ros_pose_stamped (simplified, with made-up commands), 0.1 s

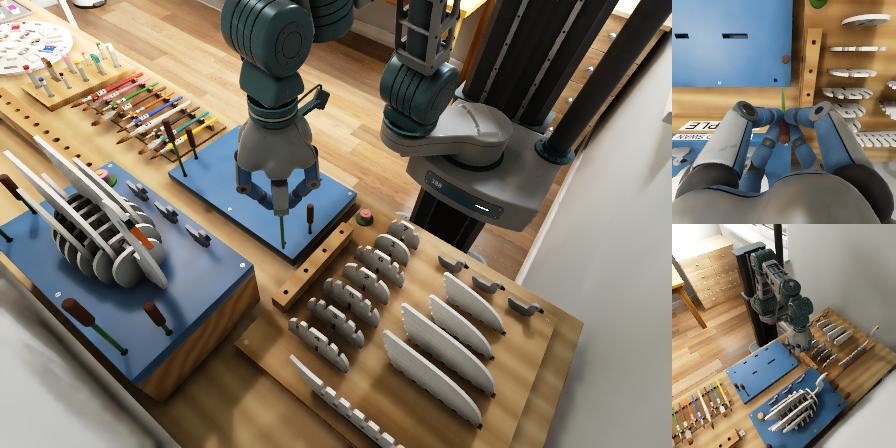R 526 -162 1041, 0 0 -100, 71 70 0, 8, tips 0 -14 156, 14 0 157, 0 14 157, -14 0 156. Base. Camera 802 110 1491, -52 -31 -80, -59 81 7
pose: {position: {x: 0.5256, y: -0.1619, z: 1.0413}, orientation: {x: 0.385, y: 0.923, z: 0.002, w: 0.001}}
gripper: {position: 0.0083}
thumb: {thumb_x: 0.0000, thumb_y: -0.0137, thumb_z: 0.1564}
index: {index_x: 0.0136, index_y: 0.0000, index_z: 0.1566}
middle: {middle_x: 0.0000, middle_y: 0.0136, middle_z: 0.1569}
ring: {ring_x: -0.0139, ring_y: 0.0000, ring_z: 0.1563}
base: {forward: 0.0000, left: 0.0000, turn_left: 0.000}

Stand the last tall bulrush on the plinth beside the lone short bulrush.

pose: {position: {x: 0.5057, y: -0.1805, z: 1.0323}, orientation: {x: 0.385, y: 0.923, z: 0.001, w: -0.001}}
gripper: {position: 0.0000}
thumb: {thumb_x: 0.0000, thumb_y: -0.0087, thumb_z: 0.1544}
index: {index_x: 0.0046, index_y: 0.0000, index_z: 0.1526}
middle: {middle_x: 0.0000, middle_y: 0.0036, middle_z: 0.1519}
ring: {ring_x: -0.0065, ring_y: 0.0000, ring_z: 0.1526}
